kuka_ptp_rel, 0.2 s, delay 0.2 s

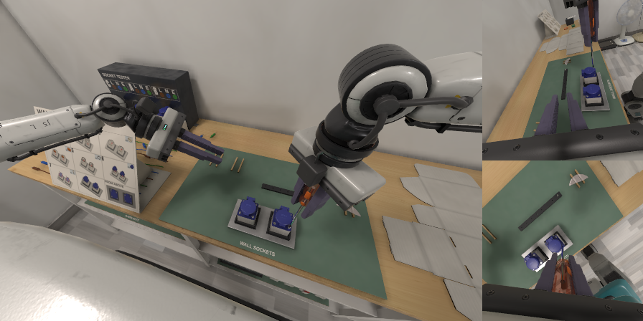R joints 109 25 -95 116 -73 85 137, 344 -52 219, 1 0 -100, -73 -68 -1, 25. L joints 48 81 -52 117 -54 48 -69, 430 188 216, 26 -79 -55, -96 -18 -19, 20. Torso joints 377. Base. Camera 145 25 545, 64 21 -74, 31 -95 0

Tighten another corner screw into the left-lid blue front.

R: PTP_REL {A1 -0.25, A2 -0.41, A3 1.20, A4 -1.06, A5 0.82, A6 1.57, A7 -7.24}
R: GRIP(0.0)
L: PTP_REL {A1 -0.05, A2 0.19, A3 0.02, A4 0.19, A5 0.10, A6 -0.12, A7 -0.07}
